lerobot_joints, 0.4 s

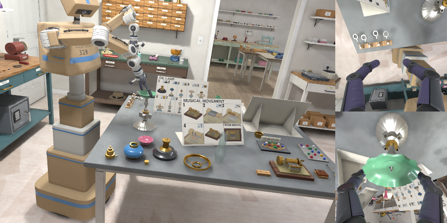R joints 103 -3 -126 70 -36 9 37, 522 8 248, 30 32 -90, -72 69 0, 113, tips 0 -65 147, 0 65 147. L joints 143 42 -121 130 -72 32 -92, 299 288 392, 0 1 -100, 9 -100 -1, 52, tips 0 35 145, 0 -34 146. Torso joints 588. Base. Camera 1019 -1553 766, -20 91 -36, 96 25 10
{"right_j1.pos": 103.4, "right_j2.pos": -3.5, "right_j3.pos": -125.6, "right_j4.pos": 70.1, "right_j5.pos": -36.0, "right_j6.pos": 9.4, "right_j7.pos": 36.6, "right_grip.pos": 89, "right_thumb_x.pos": 0.0, "right_thumb_y.pos": -64.5, "right_thumb_z.pos": 146.8, "right_index_x.pos": 0.0, "right_index_y.pos": 64.8, "right_index_z.pos": 147.0, "left_j1.pos": 142.7, "left_j2.pos": 42.4, "left_j3.pos": -121.1, "left_j4.pos": 130.0, "left_j5.pos": -71.9, "left_j6.pos": 32.3, "left_j7.pos": -92.5, "left_grip.pos": 41, "left_thumb_x.pos": 0.0, "left_thumb_y.pos": 34.6, "left_thumb_z.pos": 145.4, "left_index_x.pos": 0.0, "left_index_y.pos": -33.7, "left_index_z.pos": 146.3, "t1.pos": 588.5, "forward.pos": 0.0, "left.pos": 0.0, "turn_left.pos": 0.0}

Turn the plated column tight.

{"right_j1.pos": 103.4, "right_j2.pos": -2.9, "right_j3.pos": -125.3, "right_j4.pos": 70.8, "right_j5.pos": -35.9, "right_j6.pos": 8.9, "right_j7.pos": 37.0, "right_grip.pos": 96, "right_thumb_x.pos": 0.0, "right_thumb_y.pos": -69.8, "right_thumb_z.pos": 146.6, "right_index_x.pos": 0.0, "right_index_y.pos": 69.6, "right_index_z.pos": 147.0, "left_j1.pos": 142.6, "left_j2.pos": 42.3, "left_j3.pos": -121.1, "left_j4.pos": 130.0, "left_j5.pos": -71.9, "left_j6.pos": 32.3, "left_j7.pos": -92.5, "left_grip.pos": 41, "left_thumb_x.pos": 0.0, "left_thumb_y.pos": 34.7, "left_thumb_z.pos": 145.4, "left_index_x.pos": 0.0, "left_index_y.pos": -34.4, "left_index_z.pos": 146.2, "t1.pos": 588.5, "forward.pos": 0.0, "left.pos": 0.0, "turn_left.pos": 0.0}
